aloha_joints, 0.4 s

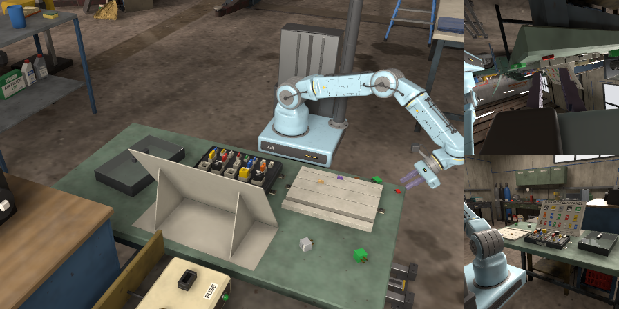R joints -78 63 -14 61 -67 113 -84, 358 500 31, 44 -70 -57, 84 54 -1, 26. Torso joints 489. Base. Camera 1688 454 941, -76 -34 -56, -41 91 -1
[-1.359, 1.108, -0.250, 1.064, -1.171, 1.975, -1.467, 0.36, 0.489, 0.000, 0.000, 0.000]

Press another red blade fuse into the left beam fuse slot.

[-1.334, 1.124, -0.238, 1.092, -1.151, 1.925, -1.414, 0.36, 0.489, 0.000, 0.000, 0.000]
